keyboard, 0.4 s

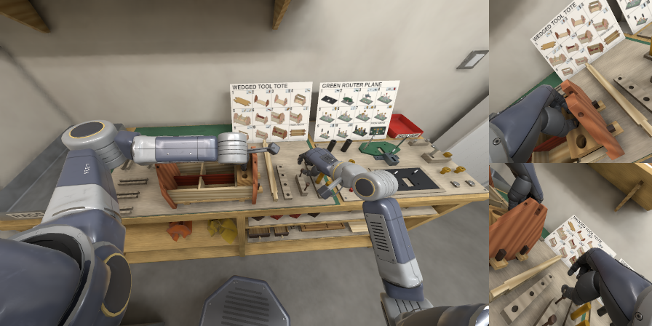R 213 461 384, -16 90 41, -39 -44 81, 11, tips 15 29 124, 15 66 125, 7 43 74, -10 40 66, -21 39 59. L -4 462 390, 7 100 3, 4 3 -100, 0, tips 15 -37 124, 16 -58 125, 7 -45 63, -10 -43 56, -22 -42 51. Base. Head 9 49. Camera 619, 0 75 66, 100 0 0

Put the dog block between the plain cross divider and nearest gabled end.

L> f13
